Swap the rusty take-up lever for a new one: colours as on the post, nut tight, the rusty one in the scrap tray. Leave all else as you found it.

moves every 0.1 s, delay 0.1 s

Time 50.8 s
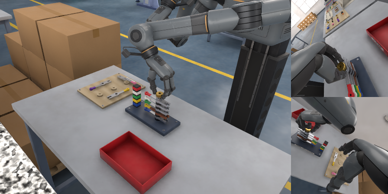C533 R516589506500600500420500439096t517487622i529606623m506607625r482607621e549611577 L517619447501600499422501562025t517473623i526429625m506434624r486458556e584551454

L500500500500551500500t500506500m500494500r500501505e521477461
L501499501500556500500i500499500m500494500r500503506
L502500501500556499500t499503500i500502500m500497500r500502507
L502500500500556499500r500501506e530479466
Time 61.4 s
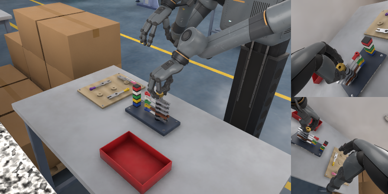C533 R516589506500600500420500439096t517487622i529606623m506607625r482607621e548611577 L517620447500600500592500540021t517473623i525435625m506435624r487460562e614531420

Rr500499500 Lt501484496r500500497
Rr502480501
Rr504449488
Rr505438458 Lt502484496r500499499
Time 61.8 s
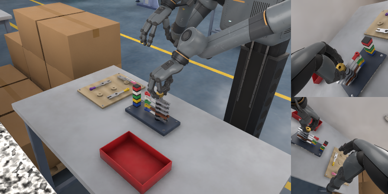C533 R516589506500600500420500439096t517487622i529606623m506607625r483593622e548611577 L517620447500600500592500540021t516473623i525435625m506436624r487460559e614531420

Rr503459448
Rr500486462
Lr500499499
Rr500500495
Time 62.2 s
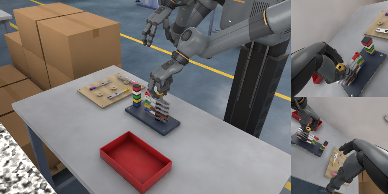C533 R516589506500600500420500439096t517487622i529606623m506607625r487540570e548611577 L517620447500600500592500540021t516473623i525435625m506436624r487459558e614531420

Rt500503501i500498501m500497500 L501498500
Rt500508502i499492501m500492500 L501492500500499501500r500499499e501493501
R500500499t500512502i499489501m500488500 L502485500500498501500
R501502495t500510501i499488500m500488500 L512482495499497500500
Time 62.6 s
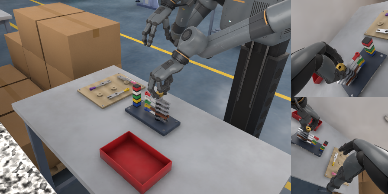C533 R516589506500600500420500439096t517490623i529602625m506603625r487540567e549611577 L517618447500600500591500541021t516473623i525435625m506436624r487458557e615530420

R501504488500499500500t500511500i499489500m500488500 L523484488500497500500
R501508478500498500500t500509500i499488500m500488500 L535496481500497500500
R502512468500498500500t500510500i499488500m500488500 L543510476500497500500e537500485
R501515460500498500500t500510500i499489500m500488500 L546518475500497499500e540504485
